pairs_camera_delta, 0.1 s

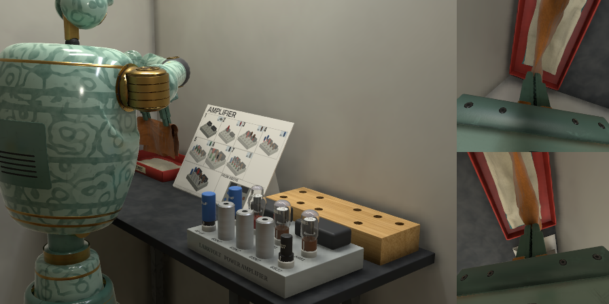R -217 -105 2257, 19 91 38, 76 -38 53, 2. L -303 -131 2366, 20 91 36, -75 38 -54, 2. Base. Camera 624, 0 -97 -24

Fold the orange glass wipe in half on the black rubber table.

R: position x=+25 y=-3 z=+22 rotation rx=+4.9 ry=+1.5 rz=-5.8 grip=+2 | L: position x=+25 y=-3 z=+22 rotation rx=+5.1 ry=+1.5 rz=-5.9 grip=+1 | base forward=+0 left=+0 turn_left=+0.0
